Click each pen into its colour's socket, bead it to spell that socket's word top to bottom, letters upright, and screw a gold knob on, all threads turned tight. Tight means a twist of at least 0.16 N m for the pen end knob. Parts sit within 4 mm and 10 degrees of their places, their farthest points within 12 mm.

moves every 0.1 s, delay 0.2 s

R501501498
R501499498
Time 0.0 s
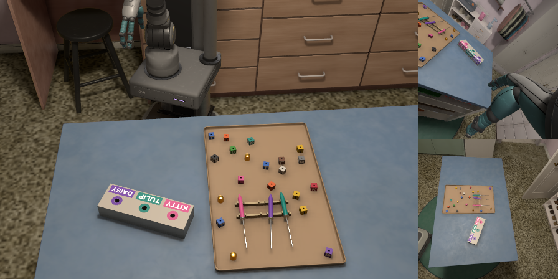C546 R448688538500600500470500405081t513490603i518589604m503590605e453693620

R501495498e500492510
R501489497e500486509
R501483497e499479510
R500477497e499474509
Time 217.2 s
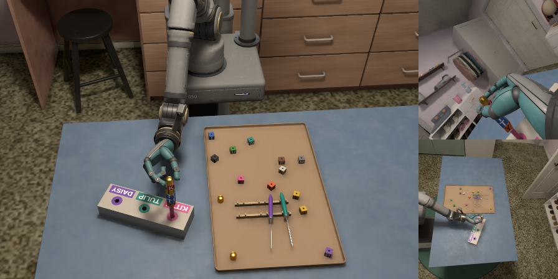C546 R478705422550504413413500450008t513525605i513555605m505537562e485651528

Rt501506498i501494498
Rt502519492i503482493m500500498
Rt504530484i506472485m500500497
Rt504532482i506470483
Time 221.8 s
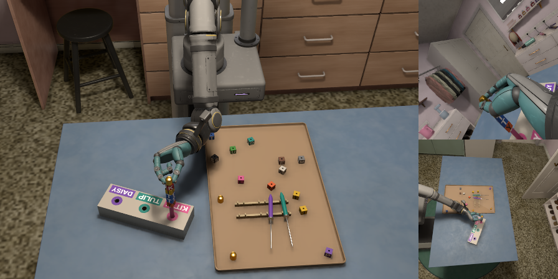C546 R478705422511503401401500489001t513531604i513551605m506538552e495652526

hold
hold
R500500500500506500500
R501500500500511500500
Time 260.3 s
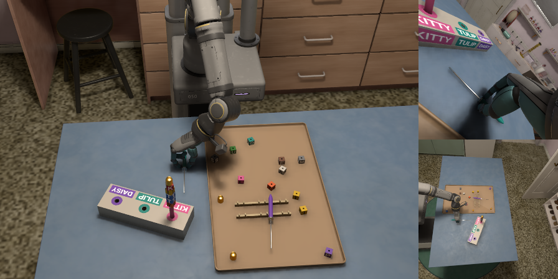C546 R483745469500600500400500496006t513527604i513554606m506536562e494649530

Rt500504500i501491499
Rt500501500i501493499
Rt500504498i501492497
Rt501509497i502488496m500500498
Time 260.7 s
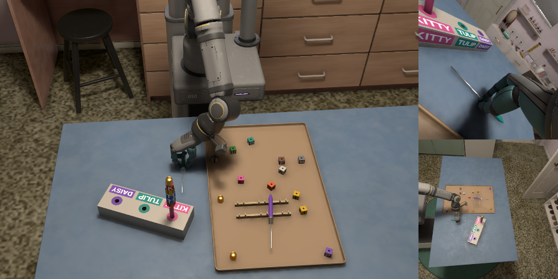C546 R483745469500600500400500496001t513530605i513551606m506536562e494648530

Rt501513495i502486494m500500497
Ri502487495
Ri502486495m500500497
hold
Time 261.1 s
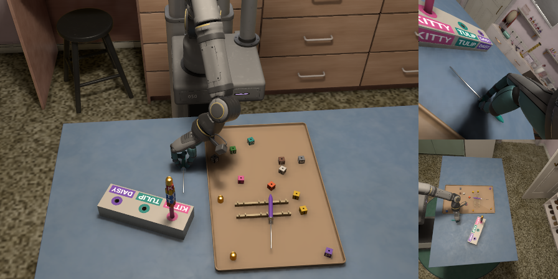C546 R483745469500600500400500496000t513531604i513549606m506537560e494649530

Rm500500497
R501498500499500500500
R501488500497500500500
R500476499493500499500m500500498
R497465497488500499500
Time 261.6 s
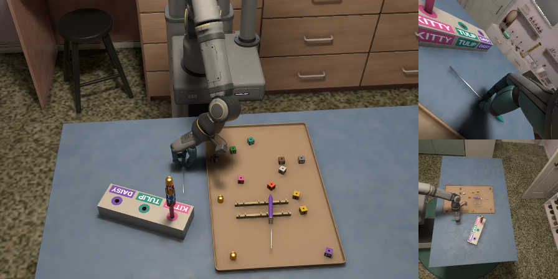C546 R483745469500600500400500496000t513532604i513549606m506537556e494648530

R494463493484500499500
R491469487480500500500m500501498
R488477483477500500500
R486483480475500499500
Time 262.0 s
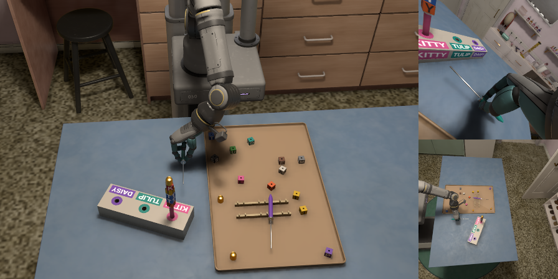C546 R483736468501599489400500496000t513531604i513549606m506537554e494643537

R485486479474500499500
R486488478474500499500
R486489478474500499500
R486490477474500499500
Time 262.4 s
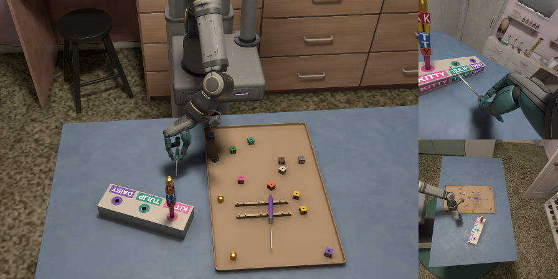C546 R479729461501593464400500496000t513531604i513549606m506538553e494640543

R486490478474500499500
R486490477474500499500
R486490477474500499500
R485490477474500499500
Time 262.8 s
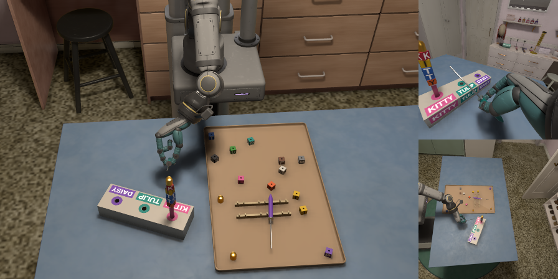C546 R474724453502579439400500497000t513531604i513549606m506538553e494640544

R486490477474500499500
R486490477473500499500
R486491476473500499500
R486490475473499499500
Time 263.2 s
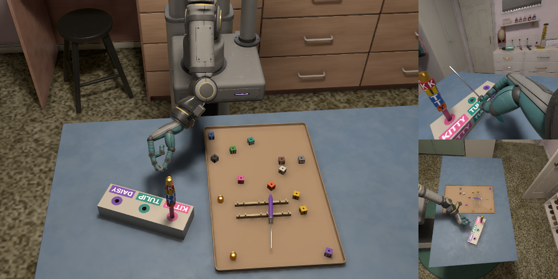C546 R469719444503557418400500497000t513531604i513549606m506538553e493642539

R486490475473499499500
R485491476473500499500
R486495476474500500500
R487503478475500500500
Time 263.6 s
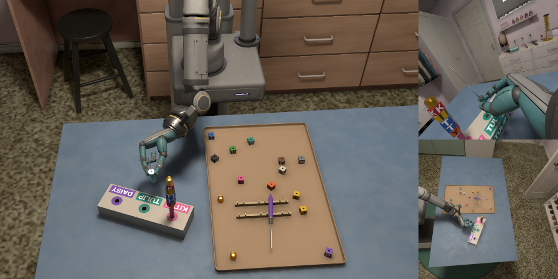C546 R465716437503534406400500497000t513531604i513549606m506538553e491645534

R489513482479500500500
R493522488485500499500
R496523494491500499500t502512496i502487495
hold
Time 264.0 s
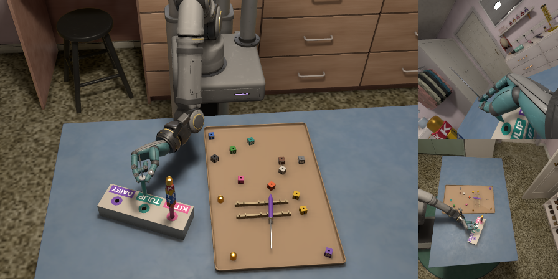C546 R461714429503508400400500497000t513531604i513549606m506538553e488653525

hold
R500504500
hold
hold
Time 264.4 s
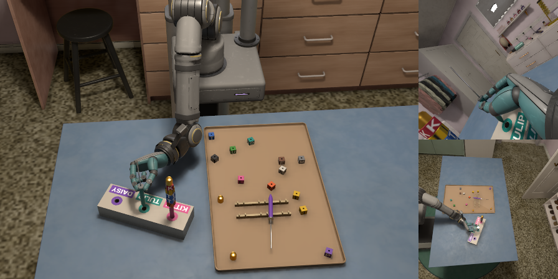C546 R460719428503500400400500497000t513531604i513549606m506538553e487659520

R500505500501500501500
R500509499503500501500
R499513499
R499515499
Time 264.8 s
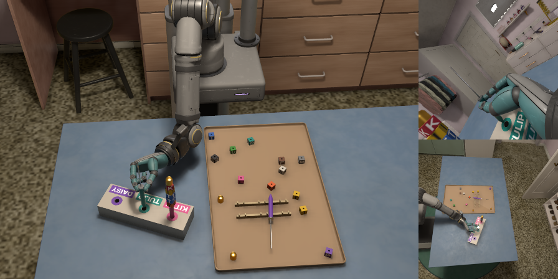C546 R461720428503500400400500497000t513531604i513549606m506538553e487660519

R499516500
R500517500
R500516500
R500515500
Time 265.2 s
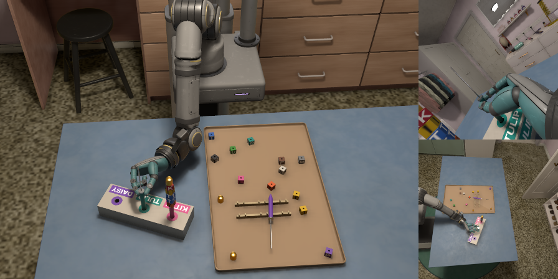C546 R460724428503503400400499497000t513531604i513549606m506538553e487662518

R500511500
hold
hold
hold
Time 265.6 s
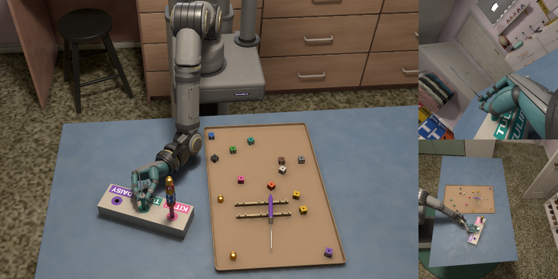C546 R461728428503503400400499497000t513531604i513549606m506538553e487665516

Rt502509497i502491497
Rt500503499i500497499
Rt500499500i500501500
Rt500499500
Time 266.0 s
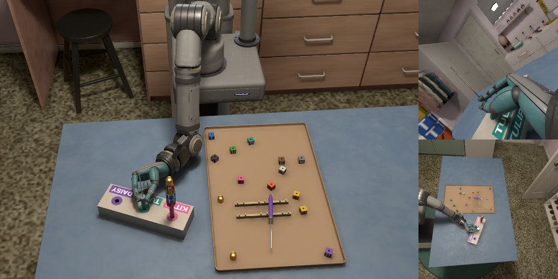C546 R461729428503503400400499497000t513531604i513549606m506538553e487666516

Rt500498500i500501500
Rt500498500i500502500
Rt500494500i500506500m500500501
Rt500489500i500510499m500500503
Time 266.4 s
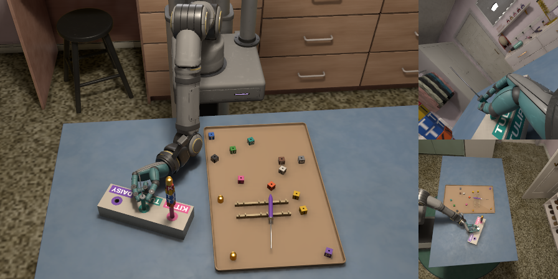C546 R461729428503503400400499497003t513529604i513551606m506538553e487666516

Rm500499504
Rm499499506
Rm499499506
hold
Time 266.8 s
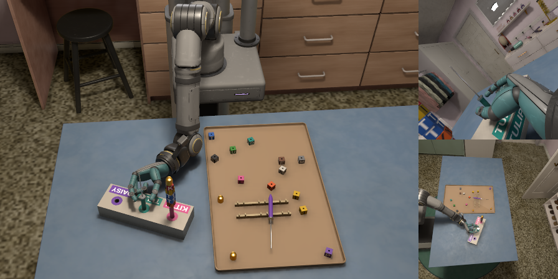C546 R461729428503503400400499497017t513519604i513560605m506537556e487666516

Rm500500503
hold
R499500501
R499497509502500500500
R499493516505499500500
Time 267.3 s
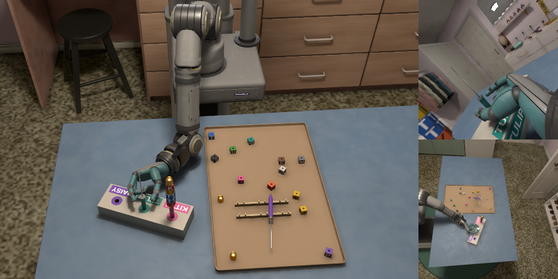C546 R461729428503503400400499497019t513517604i513561605m505536562e487666516

R499491519510499500500
R499490516515499501500
R499491510520500501500
R499492504524499501500
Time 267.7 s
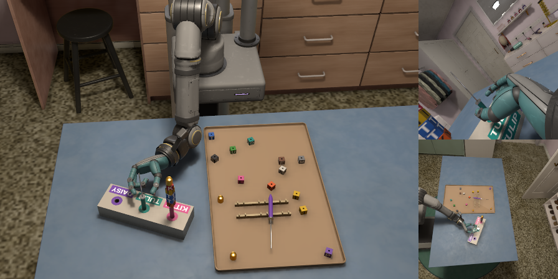C546 R460727432504509400400500496019t513517604i513561605m505536562e487661519

R499492500525499501500
R499493499526499501500
R500493498526499502500
R500493498527499501500
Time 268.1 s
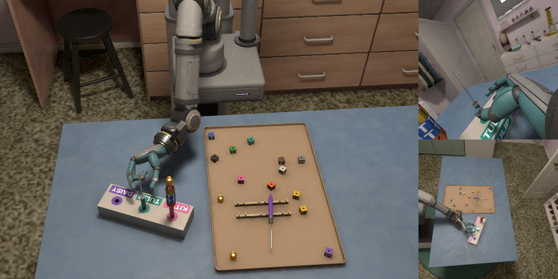C546 R460725434504533406400499495019t513517604i513561605m505536562e488652526

R500493497527499501500
R500493497526499501500
R500494496526499501500
R500494496526499501500
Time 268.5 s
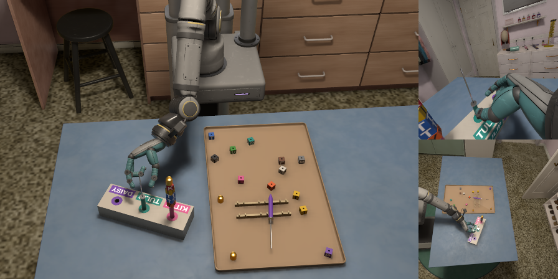C546 R460723434504559419400499495019t513517604i513561605m505536562e491647531

R500495496526498501500
R501496497526498501500
R500497497526498501500
R500497497525499500500
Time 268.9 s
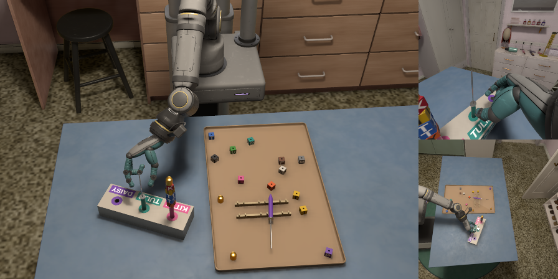C546 R460721433503579438400498493019t513517604i513561605m505536562e491647532

R500498498521499500500
R501499499516499500500
R501500500510499500500
hold
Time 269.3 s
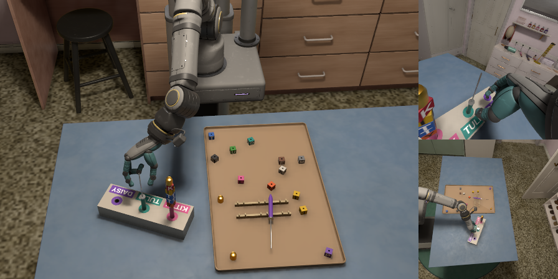C546 R460720433503592460400500492019t513517604i513561605m505536562e488650529

hold
hold
hold
hold
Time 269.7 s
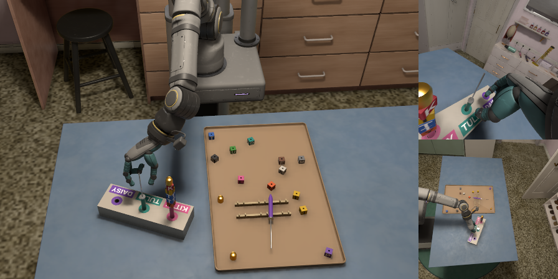C546 R460720433503594466400500491019t513517604i513561605m505536562e487651527

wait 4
Rt500499501i500502501m500500501
Rt500493501i501509502m500501510
Rt500484501i502516501m499508527
Rt500477499i504520499m499532539
Rt500479498i505518498m501552531
Ri505512498m501543514
Rm501525501
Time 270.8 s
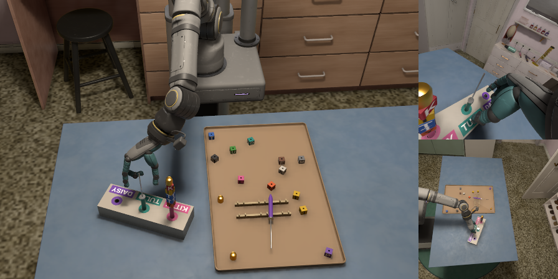C546 R460720433503594466400500491057t513499605i516581606m504554599e487651527

hold
hold
R500501498t500509501i500495501m500495500
R500501496
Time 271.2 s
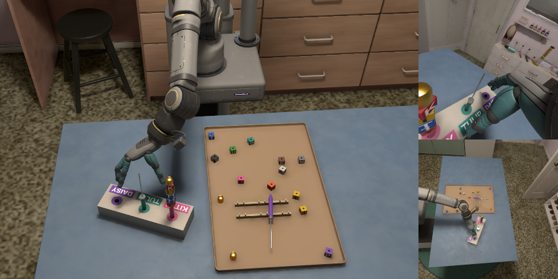C546 R460720433503594466400500491081t513490603i520589604m505589605e487651527

R501501494i500495500m500495500
R501501493t500505500i500499499m500495500
R501501493t500505500i500501499m500495500
R501501493t500505500i500503498m500495500
